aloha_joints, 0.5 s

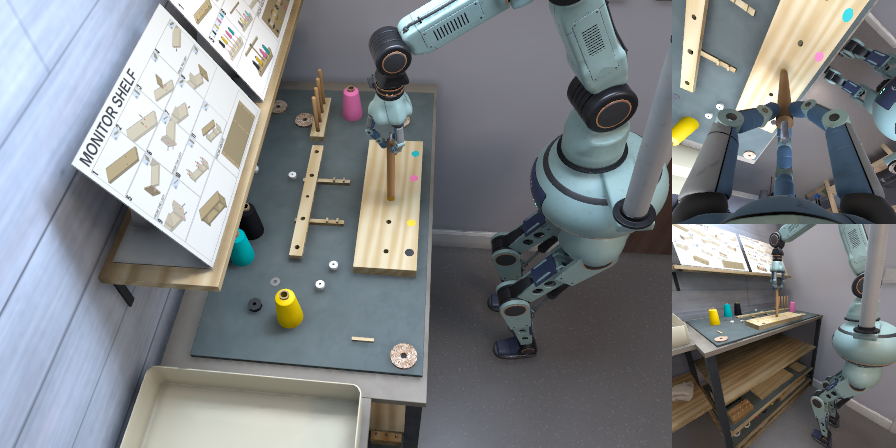R joints -14 14 94 -2 65 -162, 463 109 1102, 0 0 -100, -100 6 0, 13, tips 0 -14 146, 13 7 146, -13 8 146. Torso joints 283. Base. Camera 463 1076 2053, 9 -61 -79, -100 -6 -8
[-0.236, 0.240, 1.640, -0.034, 1.139, -2.829, 0.09, 0.000, -0.014, 0.146, 0.013, 0.007, 0.146, -0.013, 0.008, 0.146, 0.283, 0.000, 0.000, 0.000]

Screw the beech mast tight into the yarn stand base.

[-0.236, 0.241, 1.644, -0.031, 1.134, -1.849, 0.09, 0.000, 0.009, 0.132, -0.017, -0.010, 0.123, 0.015, -0.009, 0.124, 0.283, 0.000, 0.000, 0.000]
